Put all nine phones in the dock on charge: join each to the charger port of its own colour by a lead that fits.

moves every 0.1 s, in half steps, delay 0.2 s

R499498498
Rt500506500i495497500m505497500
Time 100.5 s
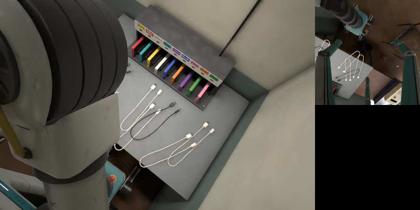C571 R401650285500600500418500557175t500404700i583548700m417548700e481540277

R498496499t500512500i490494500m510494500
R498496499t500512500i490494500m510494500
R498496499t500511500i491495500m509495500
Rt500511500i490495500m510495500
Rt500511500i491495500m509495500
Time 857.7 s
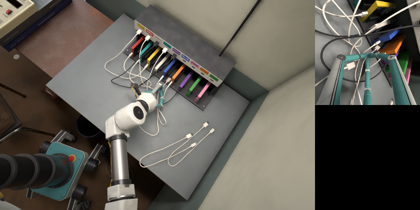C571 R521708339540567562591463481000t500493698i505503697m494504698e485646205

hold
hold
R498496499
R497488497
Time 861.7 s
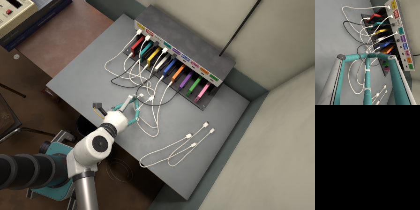C571 R491686318533561572591460491000t500493698i505503697m494504698e476633178

R438530502498474501500e511484495
R444538502498474501500e517484501
R452544501497474503500e524480505
R462550499494474502500
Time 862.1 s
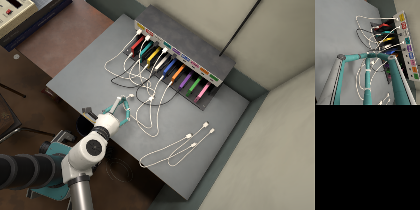C571 R481690318524562575592460503000t500493698i505503697m494504698e476632176

R472552496492474502500
R481552491492478502500
R487548485492482502500
R492544481494486502500
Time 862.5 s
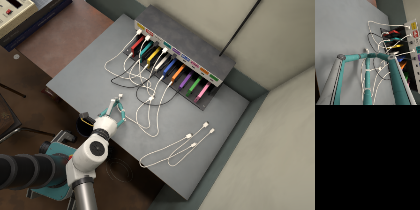C571 R474698318513564576591461517000t500493698i505503697m494504698e479630177

R496538480496492499500
R497530484
R499522488
R498514492
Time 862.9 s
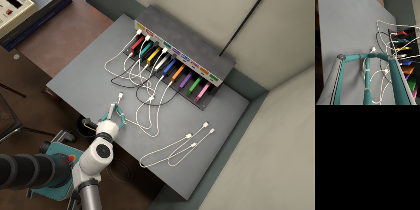C571 R473706315507566574589462525000t500493698i505503697m494504698e481628177

R498508494t500500499i500500501m502499499
Rt500494501i506503502m496502501
Rt500491501i509505502m493504501
Rt500492501m493504501
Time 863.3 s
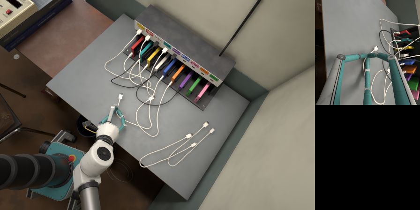C571 R473708314507566574589462525003t500491698i506504698m493504698e479628176

Rt500496501
hold
hold
R499498502
